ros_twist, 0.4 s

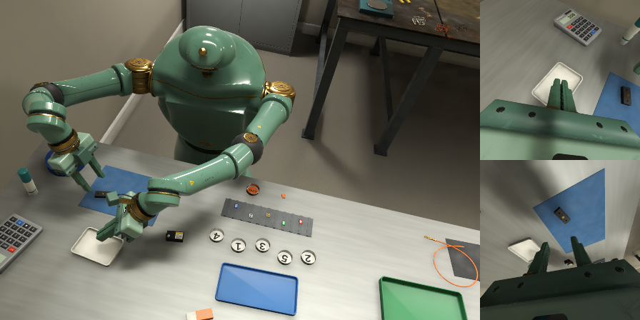R 644 -222 96, 4 36 -93, -95 31 8, 42. L 775 -152 58, 28 -70 -66, -96 -27 -11, 2. Camera 1233 167 908, -68 -2 -73, -14 99 10

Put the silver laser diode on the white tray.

right_twist: {linear: {x: -0.001, y: -0.001, z: 0.001}, angular: {x: 0.00, y: 0.00, z: 0.00}}
right_gripper: {position: 0.042}
left_twist: {linear: {x: 0.001, y: 0.000, z: -0.013}, angular: {x: 0.00, y: 0.00, z: 0.00}}
left_gripper: {position: 0.000}
